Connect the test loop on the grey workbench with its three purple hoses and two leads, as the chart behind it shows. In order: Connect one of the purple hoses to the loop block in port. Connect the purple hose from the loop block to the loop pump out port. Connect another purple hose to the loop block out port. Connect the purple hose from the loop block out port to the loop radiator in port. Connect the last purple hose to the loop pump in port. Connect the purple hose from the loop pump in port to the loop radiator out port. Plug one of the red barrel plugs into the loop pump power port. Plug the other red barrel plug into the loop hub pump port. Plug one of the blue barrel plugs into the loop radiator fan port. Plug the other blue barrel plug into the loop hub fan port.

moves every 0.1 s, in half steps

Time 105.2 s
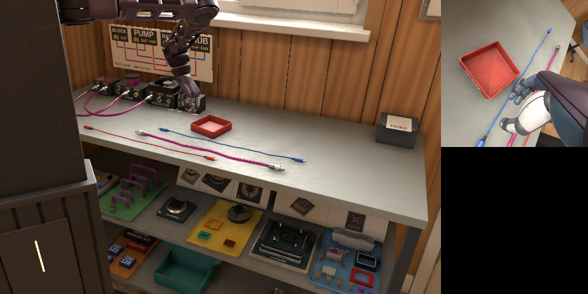C529 R472625548467594511584534457031t513518605i520561605m506561605r491534555l482533550e488534503

B454482505
B461485504
B469488503
B479491503
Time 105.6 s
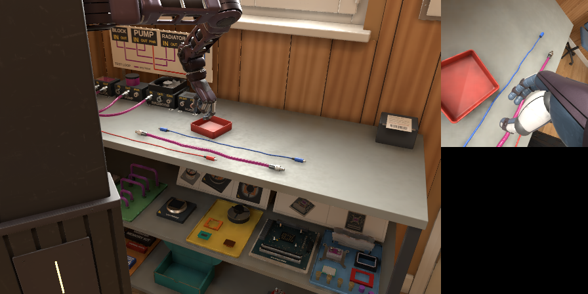C529 R485625536467594510584534458031t513518605i520561605m506561605r491534555l482533550e500534491

B489495502
hold
hold
hold
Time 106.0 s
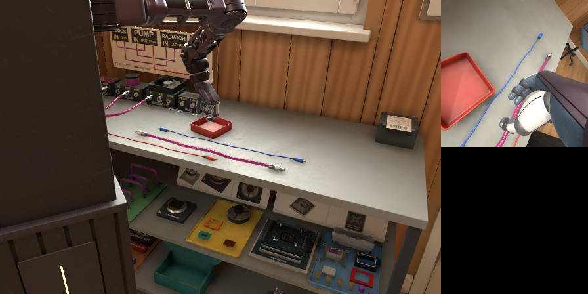C529 R487625534467594510584534458031t513518605i520561605m506561605r491534555l482533550e502534490

hold
hold
hold
hold
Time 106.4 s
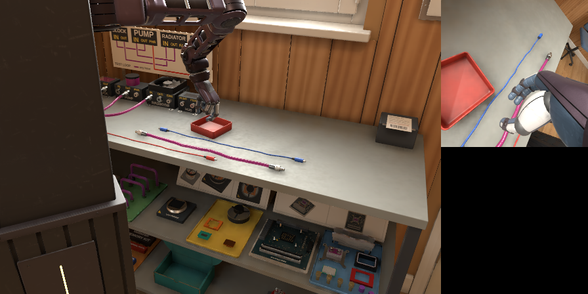C529 R488625533467594510584534458031t513518605i520561605m506561605r491534555l482533550e502534490

hold
R492498501500494498500
R484496502500486496500
R472494503500478496500
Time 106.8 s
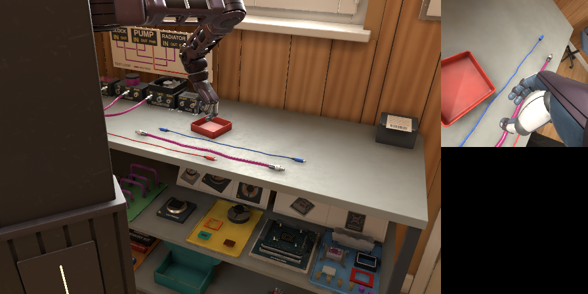C529 R487625534468594509586533461031t513518605i520561605m506561605r491534555l482533550e502534490

R464494504499470494500
R458494505499464492500
R455494508499462490500
R455494508499462492500
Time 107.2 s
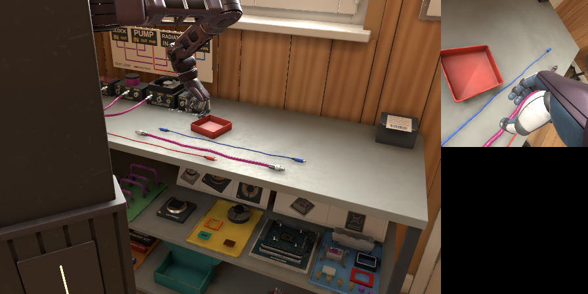C529 R479623535472596500595528483031t513518605i520561605m506561605r491534555l482533550e499535493

R454494506501462492500
R454494506501462492500
R454496506503462492500
R454500506503462492500
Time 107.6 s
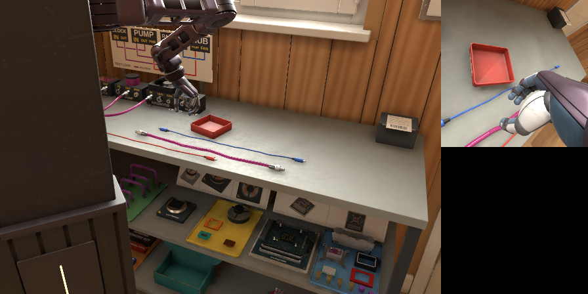C529 R471623536477597495597523506031t513518605i520561605m506561605r491534555l482533550e496536497

R456504503503462492500
R456504503503462492500
R456504503503462492500
R454506506505462493500
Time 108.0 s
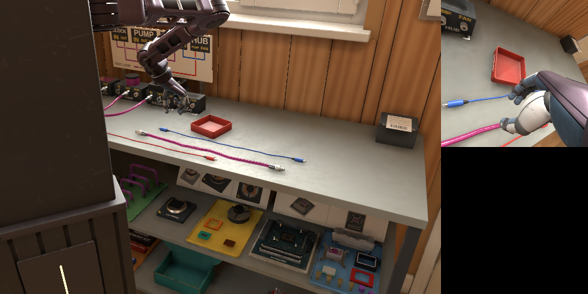C529 R462624537486599491592516536031t513518605i520561605m506561605r491534555l482533550e492538502

R454510506505462493500e475502523
R454512504505462493500
R456512503505462493500
R456516503505462495500
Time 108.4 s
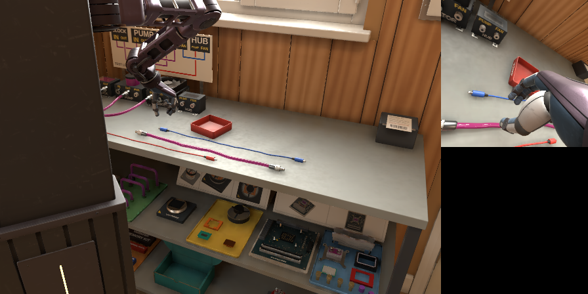C529 R453626538493599492580510559031t513518605i520561605m506561605r491534555l482533550e486539506

R456516503507462495500
R456518503507462495500
R456518503507462495500
R458518503508464497500
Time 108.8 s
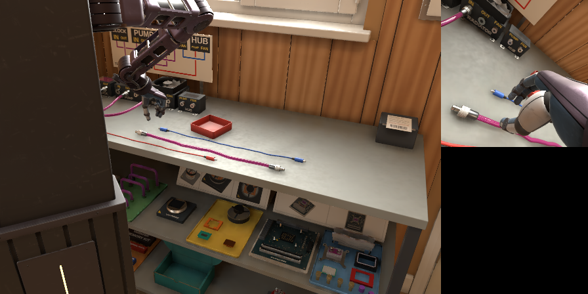C529 R444630539498600496561504579031t513518605i520561605m506561605r491534555l482533550e481542510

R462516503508468497500
R472512501506474499500
R480508500504482500500
R490504499
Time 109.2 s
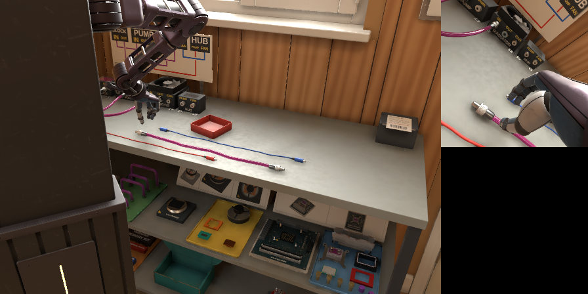C529 R439633540500600499545500589031t513518605i520561605m506561605r491534555l482533550e478544511

hold
hold
hold
R496516500
R492534503
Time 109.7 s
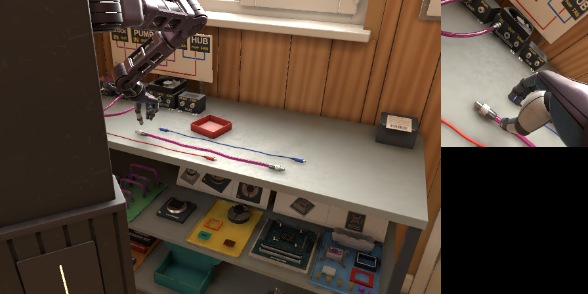C529 R438634540500600500544500590031t513518605i520561605m506561605r491534555l482533550e477545511

R490548503
R492552501t500505500i500496500m500496500
R494546499
R496534498502498500500t500505500i500496500m500495500
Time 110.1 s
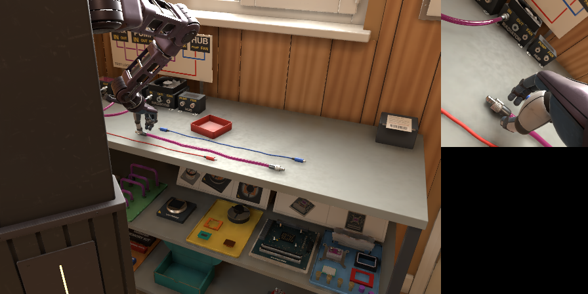C529 R436644541500600500544500590025t513521605i520558605m506558605r491534555l482533550e472551513

R498518498t500505500i500496500m500495500
Rt500504500i500496500m500496500
Rt500505500i500496500m500495500
Rt500505500i500496500m500495500
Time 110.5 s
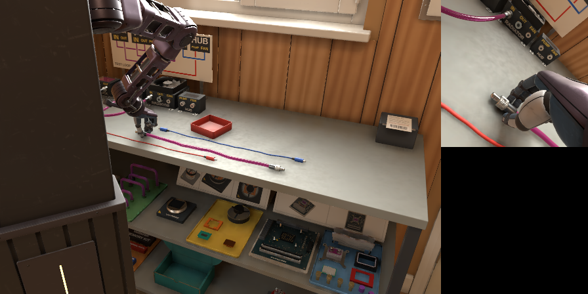C529 R436646541500600500544500590015t513526605i520554605m506553605r491534555l482533550e470553513

Rt500505500i500496500m500495500
Rt500500499i500495500m499500500
Rt501510497i499496499m499496498
Rt503526489i498490496m499488494r500500498l501500498
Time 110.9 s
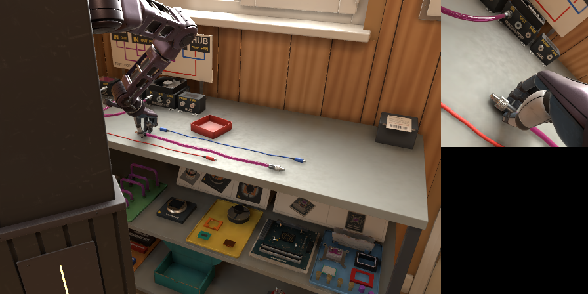C529 R436646541500600500544500590012t513527605i520551606m505551605r491534555l482533550e471552513

Rt505539478i497483492m499482490
Rt506540474i497480490m499480488r500500498
Rt506539475r500500498l501500498
Rr500500498
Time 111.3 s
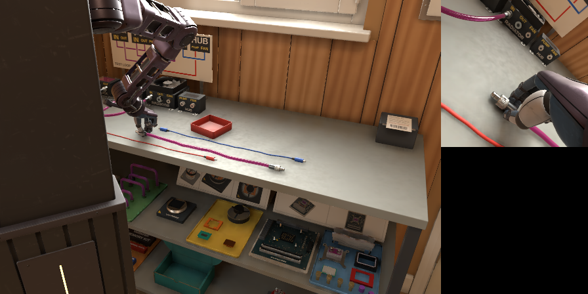C529 R436646541500600500544500590008t513531604i517551605m505551605r491534553l482533548e471553513

Ri499479490r500500498l500500498
Rm499480489r500500498l500500498
Rt503535479i499480491m499482490r500500498
Rt504535480i495482492m499482491r500500498l500501498
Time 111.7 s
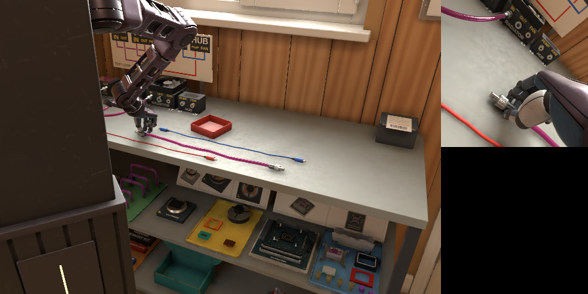C529 R436646541500600500544500590008t514531604i522550605m505551605r492534551l482533545e471553513

Rt505536479m499481490r500501498
Ri493484493m499480490r500501498
R500498498t506537478i499480491m500480489l500501499
R500484500
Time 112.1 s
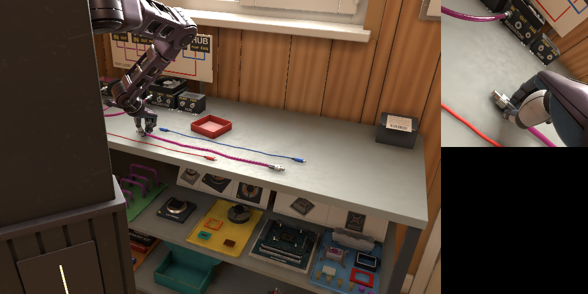C529 R436646541500600500544500590008t515531604i515551605m504549605r492535548l482534544e471553513

R500468500t504538477i502479491m500481489r500501499e510476503
R498448498t504539476m500481489l500501499
R500436498496502500500t503539475i502478490m500481489
R502436498489502505500t502539474i501477489r500501499
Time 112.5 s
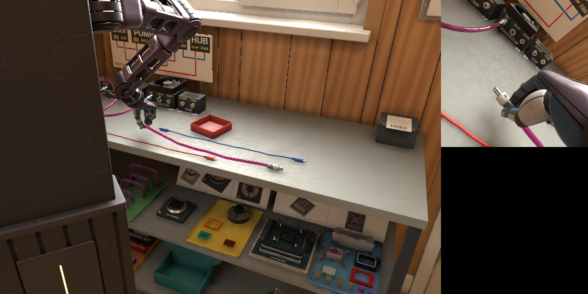C529 R437637541500600500544500590006t518532604i517552606m504548605r492536547l482535543e474546513

R502448498479502511500
R502468498471500514500
R502484498467500514500
R502492498470502516500
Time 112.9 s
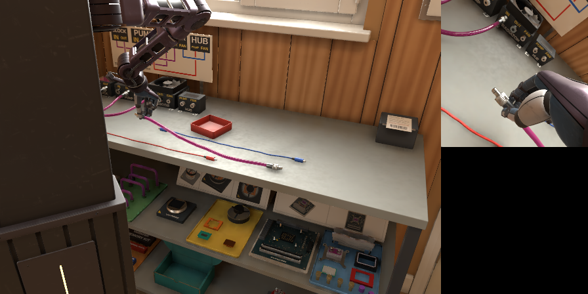C529 R437630540492598482544520588007t518531604i519552606m505549605r492536547l482535542e480540510

R502494498472502516500
R502494498477502511500
R502494496483500508500
R503496492489502505500
